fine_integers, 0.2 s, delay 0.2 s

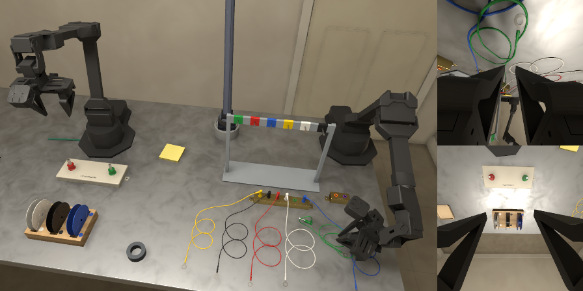R 300 -469 323, 0 2 -100, 3 100 2, 66. L 493 332 56, -36 -50 -79, 83 -56 -2, 15. Camera 993 6 889, -72 -3 -70, -4 100 0
29978,-46903,32295,-441,-31364,-246,6600,49328,33196,5613,24035,12840,-8417,1469

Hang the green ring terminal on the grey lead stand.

29999,-46900,32290,-439,-31378,-243,6600,51078,35109,4292,24224,12807,-8254,1471
